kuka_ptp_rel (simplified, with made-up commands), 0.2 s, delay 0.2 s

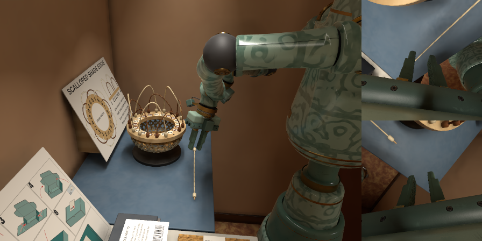R joints 44 24 -64 110 66 -130 38, 448 -119 185, 44 -17 -88, 84 -27 47, 24. L joints 89 9 -127 90 94 -78 65, 440 94 119, 18 24 -95, -71 -64 -29, 24. Torso joints 451. Base. Camera 250 920 651, 25 -85 -46, -95 -30 3

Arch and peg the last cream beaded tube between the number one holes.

R: PTP_REL {A1 0.03, A2 -0.03, A3 0.04, A4 0.02, A5 0.10, A6 -0.13, A7 0.06}
L: PTP_REL {A1 -2.37, A2 -0.54, A3 0.96, A4 -3.29, A5 3.44, A6 -6.03, A7 -6.31}
